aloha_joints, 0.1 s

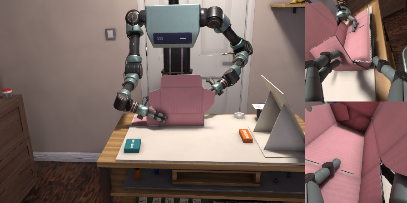R joints 19 -2 59 63 -90 -37, 479 -5 38, -11 90 -41, 89 28 36, 65, tips 0 -42 141, 12 41 142, -12 40 143. L joints -42 37 122 87 -35 -27, 326 181 90, 52 -70 -49, -78 -15 -61, 70, tips 0 44 144, 12 -41 145, -12 -43 145. Torso joints 772. Base. Camera 1827 218 592, -93 -19 -32, -19 98 -3
[-0.737, 0.638, 2.130, 1.512, -0.612, -0.477, 0.55, 0.000, 0.044, 0.144, 0.012, -0.041, 0.145, -0.012, -0.043, 0.145, 0.334, -0.040, 1.029, 1.095, -1.577, -0.641, 0.52, 0.000, -0.042, 0.141, 0.012, 0.041, 0.142, -0.012, 0.040, 0.143, 0.772, 0.000, 0.000, 0.000]

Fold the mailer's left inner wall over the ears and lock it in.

[-0.755, 0.587, 2.130, 1.516, -0.579, -0.483, 0.55, 0.000, 0.045, 0.144, 0.012, -0.040, 0.145, -0.012, -0.043, 0.145, 0.326, -0.041, 1.017, 1.087, -1.556, -0.682, 0.56, 0.000, -0.049, 0.143, 0.012, 0.036, 0.142, -0.012, 0.040, 0.143, 0.771, 0.000, 0.000, -0.001]
